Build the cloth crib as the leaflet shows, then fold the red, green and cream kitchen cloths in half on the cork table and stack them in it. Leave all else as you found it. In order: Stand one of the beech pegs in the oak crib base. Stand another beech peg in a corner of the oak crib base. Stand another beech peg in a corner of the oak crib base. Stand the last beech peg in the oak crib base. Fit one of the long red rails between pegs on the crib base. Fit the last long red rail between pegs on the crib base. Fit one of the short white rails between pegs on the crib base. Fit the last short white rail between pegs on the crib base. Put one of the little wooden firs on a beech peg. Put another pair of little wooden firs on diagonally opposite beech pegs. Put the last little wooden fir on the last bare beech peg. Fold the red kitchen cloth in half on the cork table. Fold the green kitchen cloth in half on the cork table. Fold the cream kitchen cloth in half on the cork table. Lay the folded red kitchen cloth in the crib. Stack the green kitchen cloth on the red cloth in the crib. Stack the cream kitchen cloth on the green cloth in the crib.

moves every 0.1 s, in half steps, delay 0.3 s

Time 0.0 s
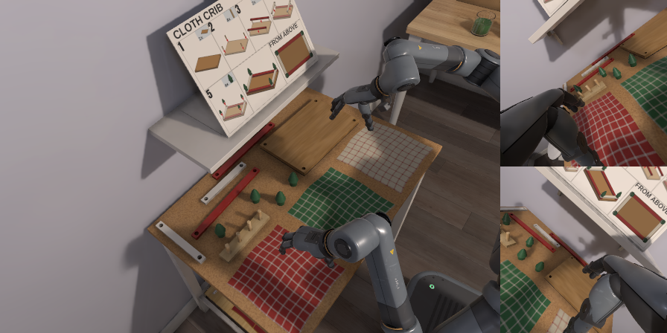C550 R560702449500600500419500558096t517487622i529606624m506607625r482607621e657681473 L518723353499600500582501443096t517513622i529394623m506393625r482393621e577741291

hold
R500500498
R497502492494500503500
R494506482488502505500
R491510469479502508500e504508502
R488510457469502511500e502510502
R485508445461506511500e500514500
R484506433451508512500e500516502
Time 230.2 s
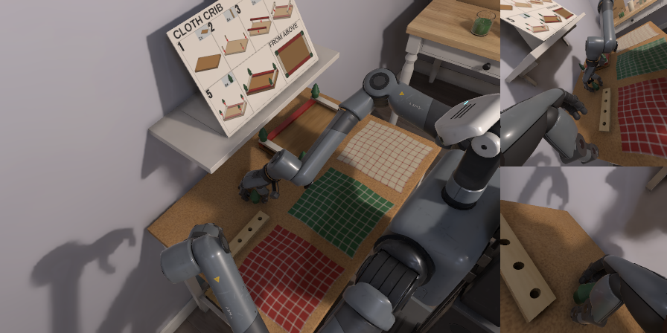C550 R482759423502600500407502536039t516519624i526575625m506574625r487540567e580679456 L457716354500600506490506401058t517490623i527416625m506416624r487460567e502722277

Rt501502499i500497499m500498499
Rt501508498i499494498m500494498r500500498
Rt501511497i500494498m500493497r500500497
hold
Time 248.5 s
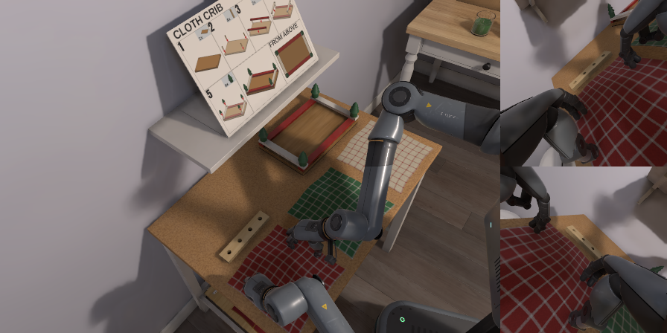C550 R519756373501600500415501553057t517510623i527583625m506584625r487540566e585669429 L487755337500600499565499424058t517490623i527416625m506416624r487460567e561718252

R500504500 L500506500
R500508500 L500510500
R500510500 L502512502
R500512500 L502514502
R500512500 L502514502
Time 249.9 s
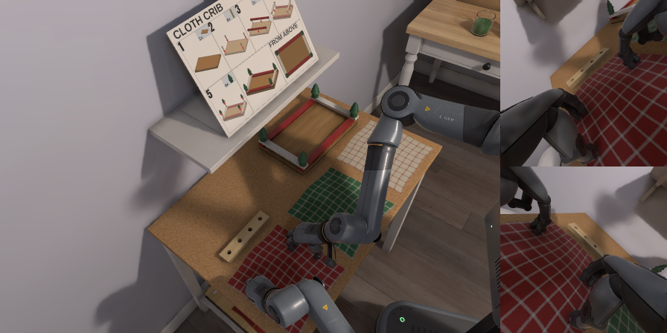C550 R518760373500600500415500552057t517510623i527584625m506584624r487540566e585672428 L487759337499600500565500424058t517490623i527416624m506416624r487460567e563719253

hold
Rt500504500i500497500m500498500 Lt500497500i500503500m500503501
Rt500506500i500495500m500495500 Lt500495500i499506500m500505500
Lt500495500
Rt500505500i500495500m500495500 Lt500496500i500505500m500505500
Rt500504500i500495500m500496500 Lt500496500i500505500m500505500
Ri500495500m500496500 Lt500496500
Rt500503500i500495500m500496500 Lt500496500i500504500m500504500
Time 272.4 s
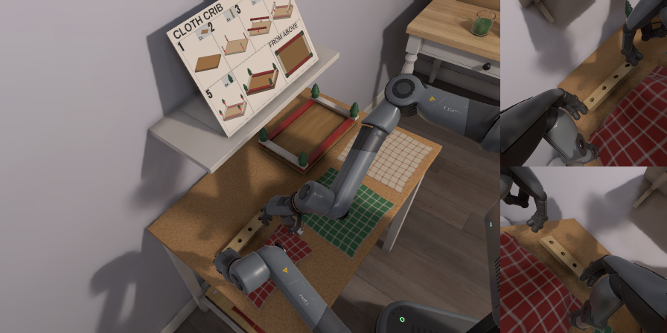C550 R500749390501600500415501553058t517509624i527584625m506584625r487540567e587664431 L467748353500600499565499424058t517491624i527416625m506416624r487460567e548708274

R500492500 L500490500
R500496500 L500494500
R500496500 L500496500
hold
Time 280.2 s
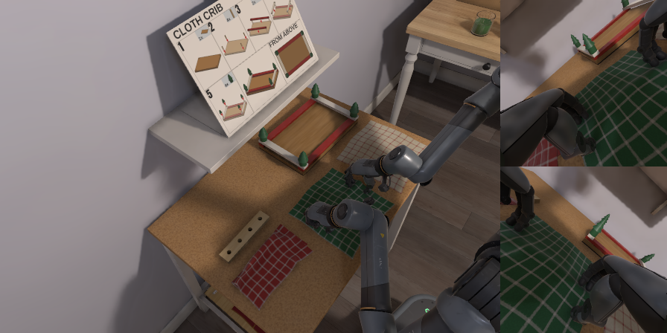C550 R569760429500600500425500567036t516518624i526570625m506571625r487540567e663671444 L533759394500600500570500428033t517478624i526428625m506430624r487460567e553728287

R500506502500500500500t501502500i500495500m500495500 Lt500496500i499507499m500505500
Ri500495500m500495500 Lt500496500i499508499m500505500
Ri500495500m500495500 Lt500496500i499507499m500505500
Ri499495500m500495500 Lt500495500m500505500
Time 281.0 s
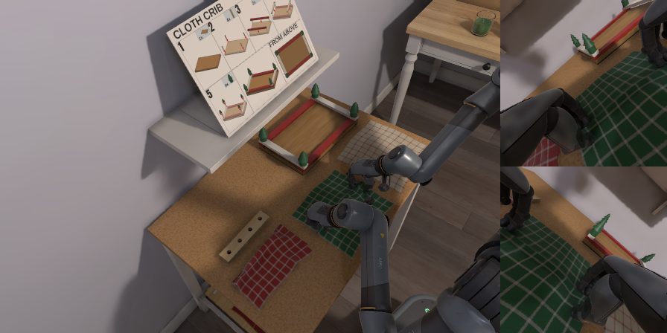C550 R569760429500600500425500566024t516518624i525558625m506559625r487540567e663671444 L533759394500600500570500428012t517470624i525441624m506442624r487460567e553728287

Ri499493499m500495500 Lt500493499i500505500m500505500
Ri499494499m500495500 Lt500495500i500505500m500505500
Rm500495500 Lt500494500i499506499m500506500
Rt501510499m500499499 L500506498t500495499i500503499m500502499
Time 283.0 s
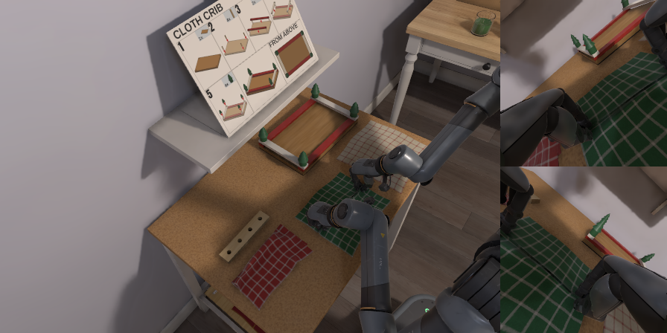C550 R570759429500600500425500567000t517530623i523547624m506546623r487541558e663671444 L534758394501600500570499428000t516465625i524448625m506450625r487458557e553728287

R506482497 L503480494
R506482496 L503482494
R506482496 L504482496
R506484497 L504484496
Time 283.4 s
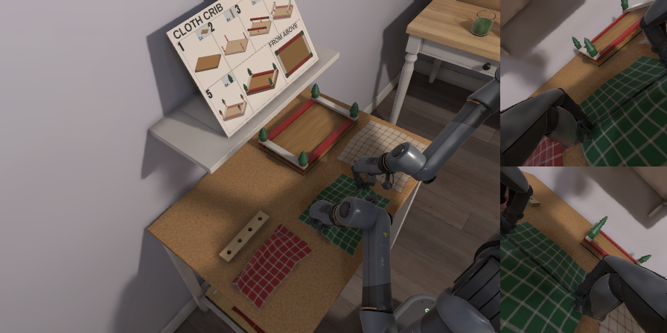C550 R571755428500600500425500567000t517530623i523547624m506545624r486543557e665668445 L535754392501600500570499428000t516464624i524448625m506450625r486457556e553728286

R504488500 L502486496
R502492500 L502492496
R502494498 L500496498
L500498500
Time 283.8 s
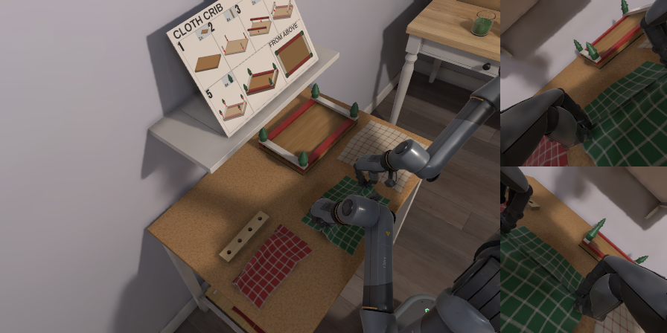C550 R572752427500600500425500567000t517530623i523547624m506545624r486543556e667666445 L536751392501600500570500428000t516464624i524448625m506450625r486457556e552728287

L500498500
hold
hold
R502494500 L502494498
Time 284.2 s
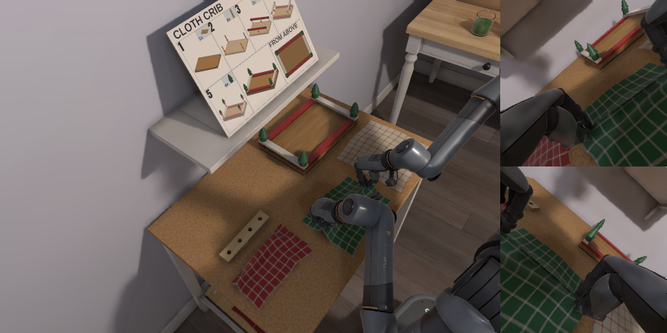C550 R572751427500600500425500567000t517530623i523547624m506545624r486543556e667666445 L536750391501600500570499429000t516464624i524448625m506450625r486457556e552728287

R504488498 L502488496
R506482496e502482502 L503482494
R508476495 L505478492e492496499
R509470493 L507472491
R509468493 L507468491
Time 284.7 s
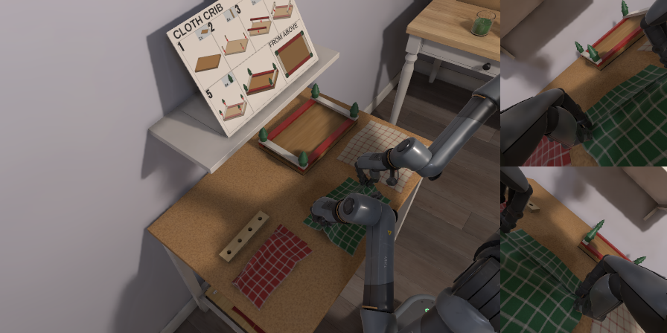C550 R572749427500600500425500567000t517530623i523547624m506545624r486543556e667665445 L536748391501600500570499429000t516464624i524448625m506450625r486457556e552727287

R509468493 L507466491
R509468493 L507466489
R509468493 L507468489
R509466493 L507468491
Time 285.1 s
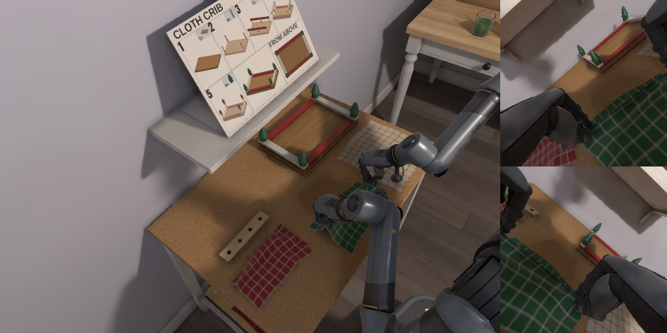C550 R574743425500600500425500567000t517530623i523547624m506545624r486543556e669661445 L538742389501600500570500429000t516464624i524448625m506450625r486457556e551727287

R509466493 L507466491
R509468493 L507468491
R509474493 L507472491
R508478495 L505478492
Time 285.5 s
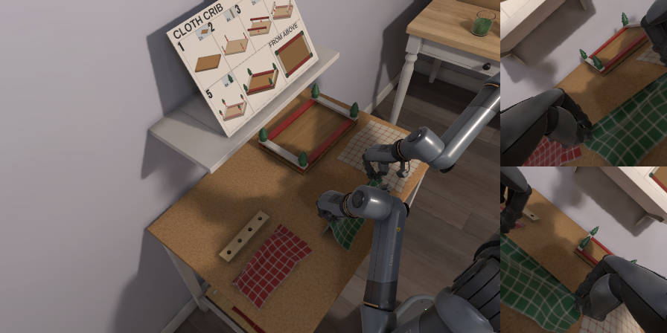C550 R576736423499600500425499567000t517530623i523547624m506545624r486543556e672657445 L539735387501600500570500429000t516464624i524448625m506449625r486457556e550727288

R506484497 L501484494
R504490500e498486496 L500490498
R502494500e496488496 L500494498
Re502496500 L500496498
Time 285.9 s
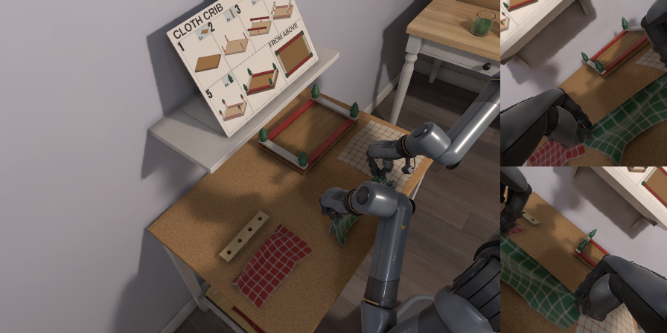C550 R577730422499600500425499567000t517530623i523547624m506545624r486543556e674654445 L541730386501600500570500428000t516464624i524448625m506449625r486457556e549727290

hold
hold
hold
hold
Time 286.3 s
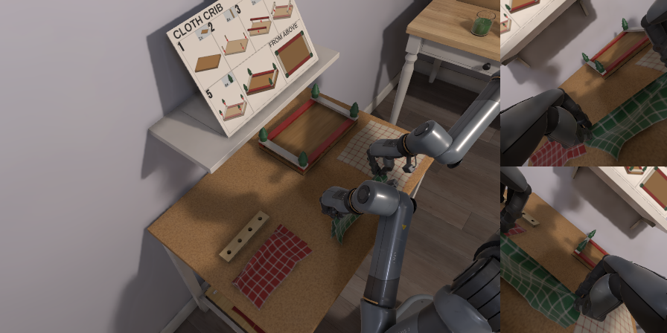C550 R577729422500600500425500567000t517530623i523547624m506545624r486543556e674652444 L541728386501600500570499429000t516464624i524448625m506449625r486457556e549727290

hold
R502500500
hold
hold
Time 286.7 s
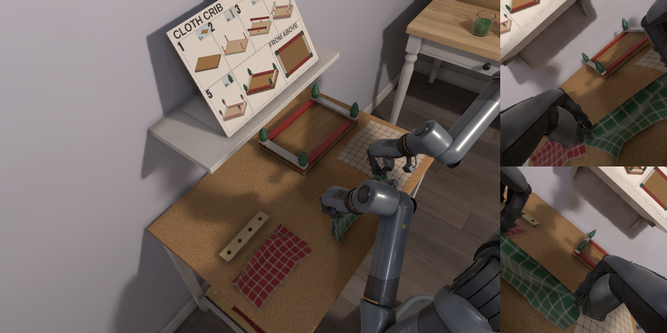C550 R577729422500600500425500567000t517530623i523547624m506545624r486543556e674652444 L541728386501600500570499429000t516464624i524448625m506449625r486457556e549727291

hold
hold
hold
hold
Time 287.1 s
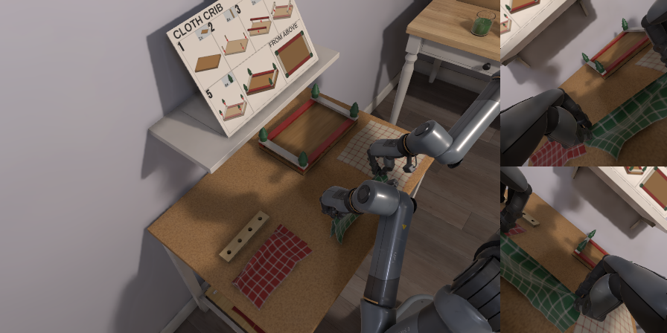C550 R578729421500600500425500567000t517530623i523547624m506545624r486543556e674652444 L541728386501600500570499429000t516464624i524448625m506449625r486457556e549727291

hold
hold
hold
hold
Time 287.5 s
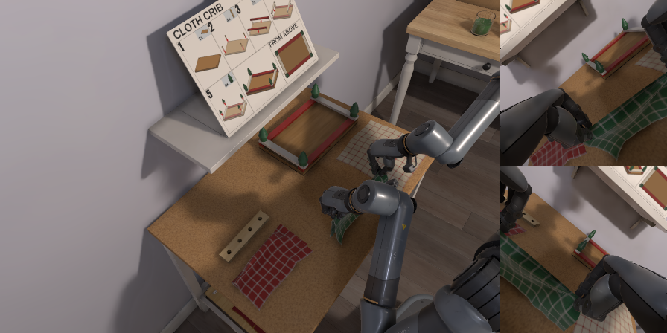C550 R578729421500600500425500567000t517530623i523547624m506545624r486543556e674652444 L541728386501600500570499429000t516464624i524448625m506449625r486457556e549727291

hold
hold
hold
hold
hold
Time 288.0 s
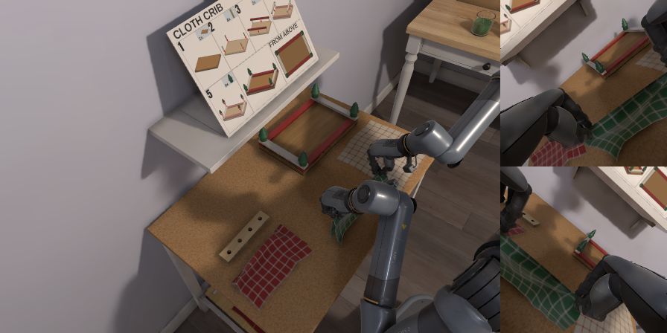C550 R578729422500600500425500567000t517530623i523547624m506545624r486543556e674652444 L541728386501600500570499429000t516464624i524448625m506449625r486457556e549727291

hold
R498504504 L496504502
R495508506 L494508504
R493514511 L491512507
R489518513 L487516509
R487520515 L483520513
R485520517 L483522515
R483522517 L481522516
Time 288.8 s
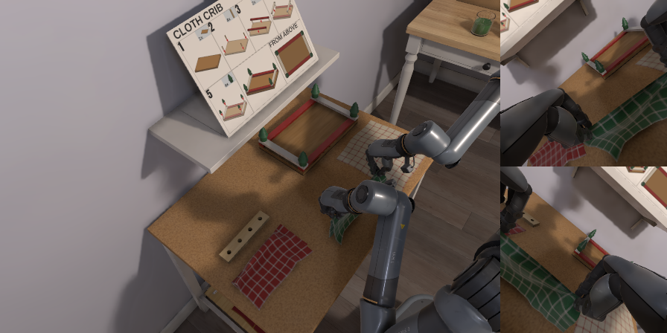C550 R577731423500600500425500567000t517530623i523547624m506545624r486543556e673653445 L540730387501600500570499428000t516464624i524448625m506449625r486457556e549727291

R484522519 L481520516
R484520519 L481520516
R481518518 L481520516
R482518520 L479518518
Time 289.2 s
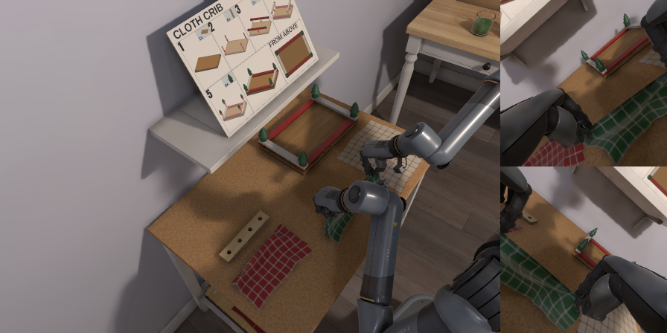C550 R573736426500600500425500567000t517530623i523547624m506545624r486543556e670657445 L536734390501600500570499429000t516464624i524448625m506449625r486457556e549727292

R484520519 L479518518
R484520519e486506499 L481520516
R483520517 L481522516
R483520517 L481520516
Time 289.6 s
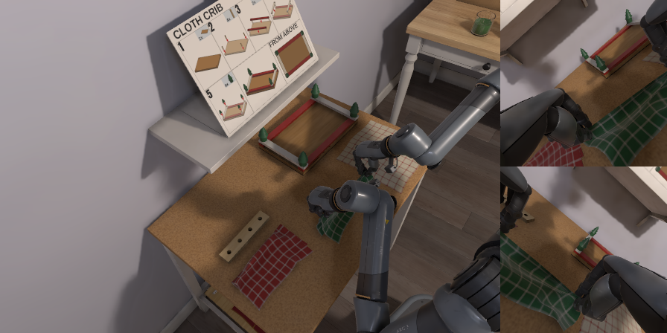C550 R569739430500600500425500567000t517530623i523547624m506545624r486543556e667659445 L532738394501600500570499429000t516464624i524448625m506449625r486457556e548727294

R484520519 L481520516
R484520519 L481520518
R484522519 L483522517e493496507
R485522517 L483522515
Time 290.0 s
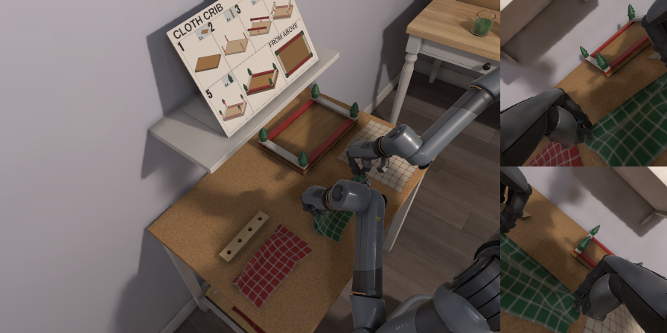C550 R565744433500600500425500567000t517530623i523547624m506545624r486543556e664661444 L529742397501600500570499429000t516464624i524448625m506449625r486457556e548726295

R485522515 L483522513
R485522515 L483522513
R485524517 L483522513
R485524517 L483524515
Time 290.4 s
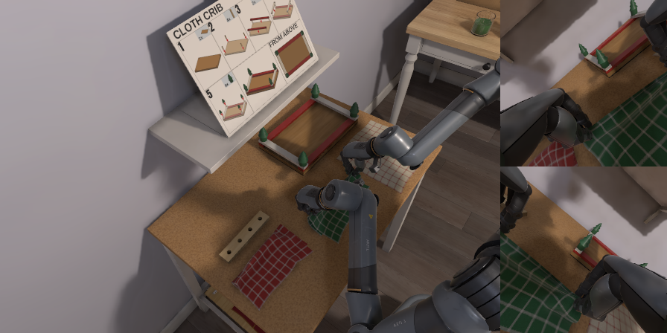C550 R562748437500600500425500567000t517530623i523547624m506545624r486543556e661664444 L525747401501600500570499428000t516464624i524448625m506449625r486457556e547726297

R485524515 L483524513
R487520515 L485520511
R491516511 L489514509
R495510508e494500499 L493510507
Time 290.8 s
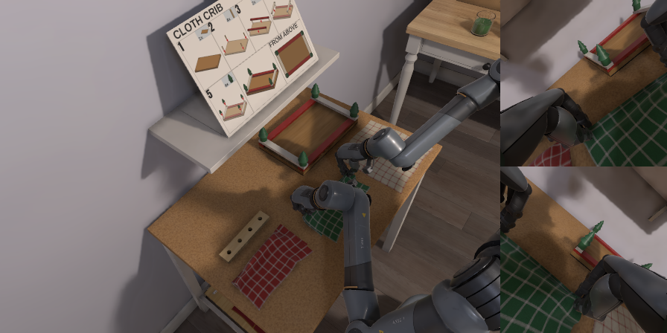C550 R559752440500600500425500567000t517530623i523547624m506545624r486543556e658667443 L522751404501600500570499429000t516464624i524448625m506449625r486457556e546726299

R497506506 L494508504e498498502
R498504504
L496502500
R502504500
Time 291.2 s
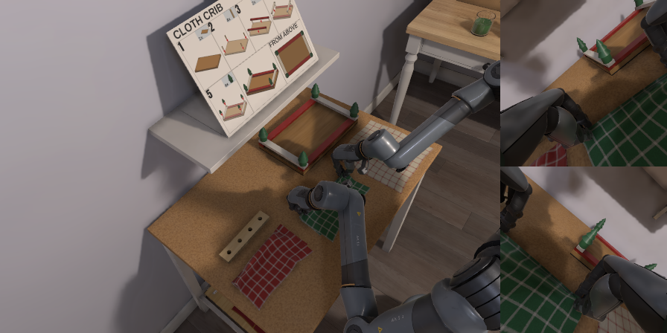C550 R556755442500600500425500567000t517530623i523547624m506545624r486543556e656669443 L520754406501600500570499428000t516464624i524448625m506449625r486457556e546726301

R500502502
hold
hold
hold
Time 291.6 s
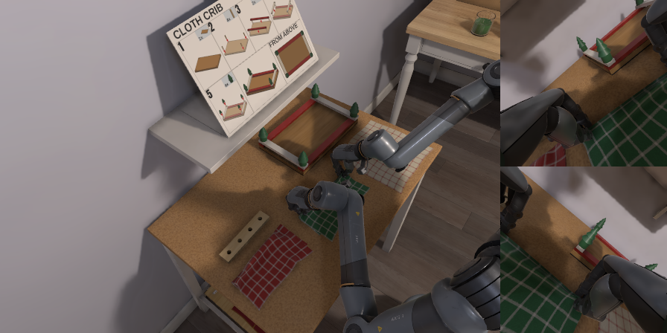C550 R556756443500600500425500567000t517530623i523547624m506545624r486543556e655668443 L519755407501600500570499428000t516464624i524448625m506449625r486457556e546725301

R500500502t501512497i500497499m500499499r500500501 L498500500t502486495i499507498m500505497r500500501
R498498504t500501499i501510502m500513501r500499504 L496498500t501499498i501494500m500492499r500501504
R496496504t500489500i502522502m500526502r500500507 L494496503t501515499i502480500m500480500r500503507
R496494504t500484501i503529501m500527501r500498508 L494494504t500520499i502476499m500476500r500501506
R494490504t500486501m500519500r500498506 L496492504t500519500i502480499m500480500r500500506
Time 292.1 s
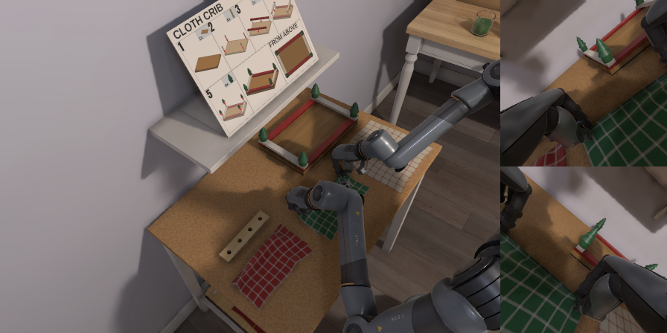C550 R556756443500600500425500567000t517531623i524548624m506546624r486542557e655668443 L519755407501600500570499428000t516464624i524448625m506449625r486457557e546725301

R496488504i501513498m500510499 L496490504r500500504
R496488502 L498488504m500496500
R498488500 L498488502
R498488500 L498488500
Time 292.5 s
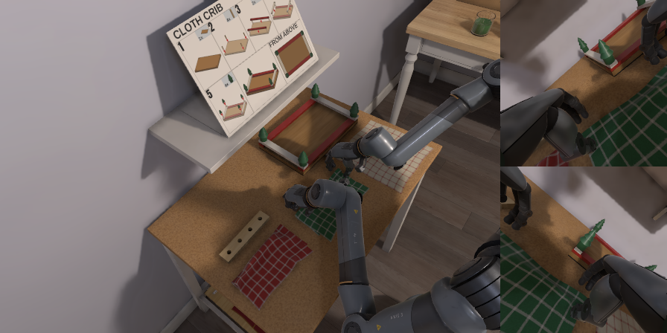C550 R555754444500600500425500567042t517517624i526576625m506575625r487540566e655668442 L518753408501600500570499429042t517483623i526424625m506424625r487459565e545725302

R500488500 L500488500
R500488500 L500488500
R500488500 L500488500
R500486500 L500486500
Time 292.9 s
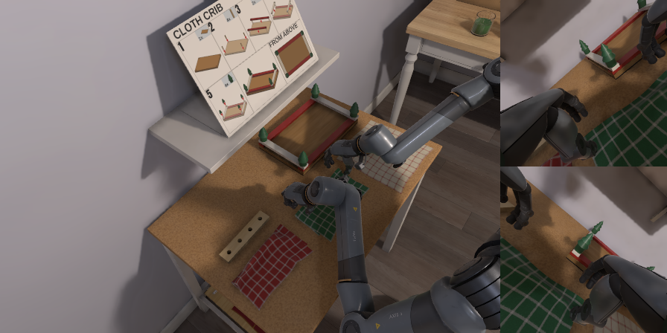C550 R554752444500600500425500567046t517516624i526578624m506578624r487540566e655666443 L518751408501600500570499428047t517485623i526422624m506422625r487460566e545724303

R500486500 L500486500
R500486500 L500486500
R500488500 L500488500
R500490500 L500490500
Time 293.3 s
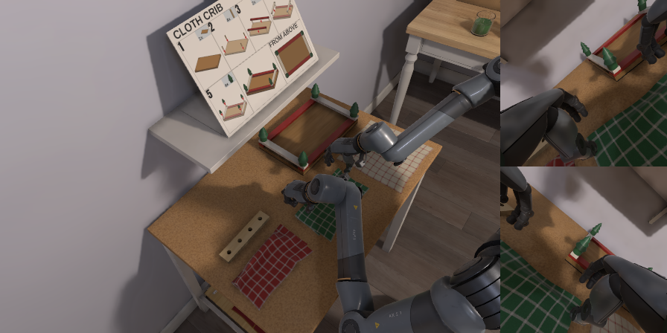C550 R554749444500600500425500567046t517516624i526578624m506578624r487540566e655665443 L518748408501600500570499429047t517485623i526422624m506422625r487460566e544724303

R500492500 L500492500
L500494500
R500496500 L500496500
hold
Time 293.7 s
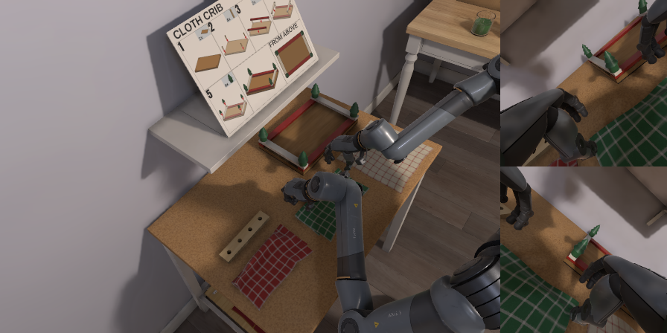C550 R554747444500600500425500567046t517516624i526578624m506578624r487540566e656663443 L518746408501600500570499429047t517485623i526422624m506422625r487460566e543724304

hold
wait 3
R512498505 L513498507
R525498514 L525498514
R540500525 L542498524
